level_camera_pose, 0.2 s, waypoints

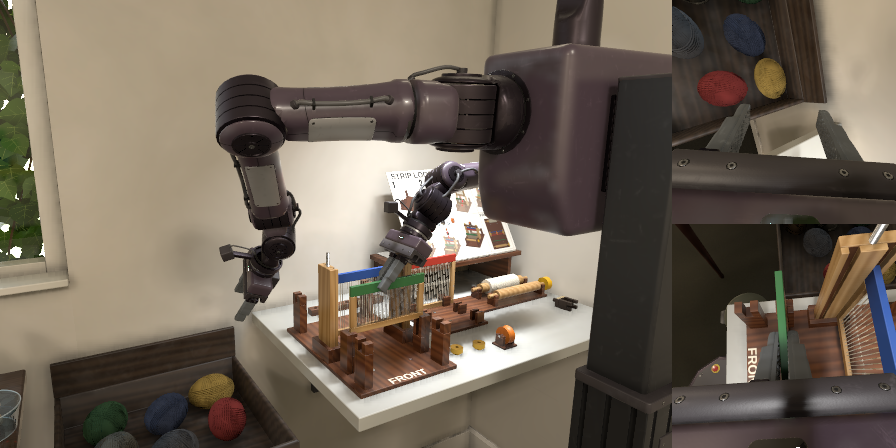R 98 346 996, -55 77 -31, -49 1 87, 7. L -214 400 1035, -48 79 38, -15 -50 85, 70. Base. Camera 537, 0 21 98, 100 0 0
R524587499445577469451501587007 L446600509452579538485450585070 B500500500

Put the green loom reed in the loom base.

R524594499444577469452500587000 L446600509452579537484450585070
